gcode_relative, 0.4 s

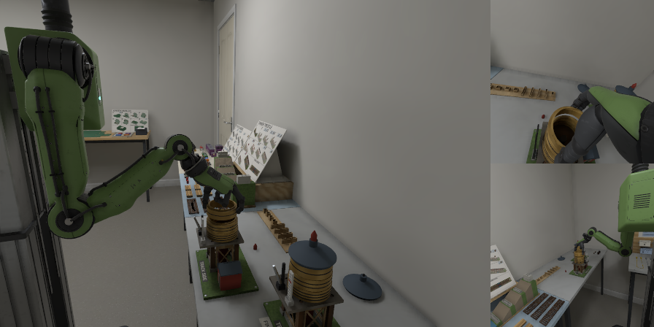R 443 -192 196, 12 22 -97, 87 -49 0, 85, tips 15 -5 125, 23 95 125, 6 96 125, -10 43 56. Base. Camera 237 -896 524, 35 90 -26, 93 -36 3

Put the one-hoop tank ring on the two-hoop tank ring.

G91 G1 X0.3 Y1.1 Z-13.2 A-1.0 B-0.2 C1.5 S70.1
